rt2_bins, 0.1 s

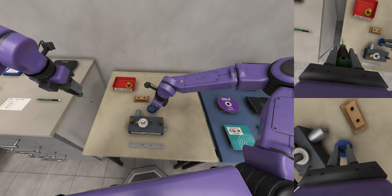R 470 -95 37, 16 26 -95, 85 -52 0, 23. L 460 235 254, 30 -7 -95, -20 -98 0, 35. Base. Head -8 52. Camera 125 -11 575, 61 -9 -79, -15 -99 0

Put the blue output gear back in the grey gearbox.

0 128 128 128 128 128 128 255 128 128 128 128 128 128 186 128 128 128 128 128
